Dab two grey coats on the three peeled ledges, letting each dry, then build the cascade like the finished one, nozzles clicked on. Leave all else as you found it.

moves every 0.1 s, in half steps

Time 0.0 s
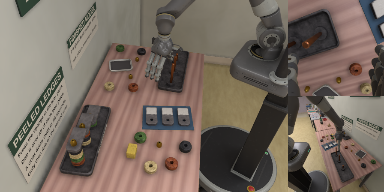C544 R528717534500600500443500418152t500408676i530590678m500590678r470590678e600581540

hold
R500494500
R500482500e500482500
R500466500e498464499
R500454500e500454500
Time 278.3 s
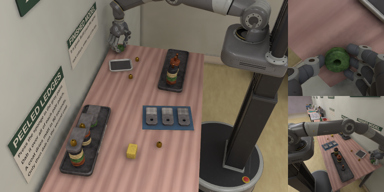C544 R467748628500600500423500436048t500466675i530529677m500537678r470529677e543637579

R506484496r500497500
R517466493t500509498i500498500m500487497
R533456488e504418479
R555462480500504500500e508404475
R569470474501506498500e516402477
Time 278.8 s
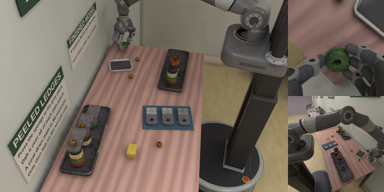C544 R476739624499600500422499437048t500466675i530527676m500537679r470527677e544620576

R582474470501508498500t500509498i500499500m500486497r500499499
R592476463498512499500
R599476463499512497500
R599478463499512497500
R599480463499514497500
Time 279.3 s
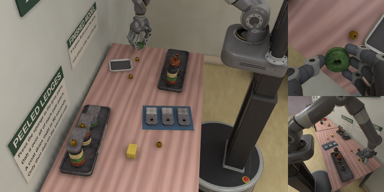C544 R502733614499600501416499446048t500466675i530526676m500537679r470525676e553594570

R601480463499514497500
R599478463499512497500e540438478
R600478461499512497500e540442478
R599478463498514499500e543444481
R598480464498514499500e546448485
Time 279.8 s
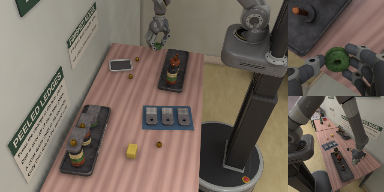C544 R529727603499600500410499457048t500466675i530526676m500537679r470525676e565576564

R598482464499512497500
R597482463499512497500
R592488463499510497500
R586496467499506497500
R561508477
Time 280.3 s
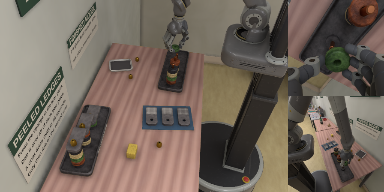C544 R554724593500600500406500465048t500466675i530526676m500537679r470525676e578565562

R532520489500502500500
R513518497
hold
hold
hold
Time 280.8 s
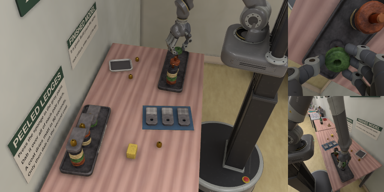C544 R556727592500600500406500466048t500466675i530526676m500537679r470525676e578565564

R500504500
R500510500
R500514500
R499516502
R500530500
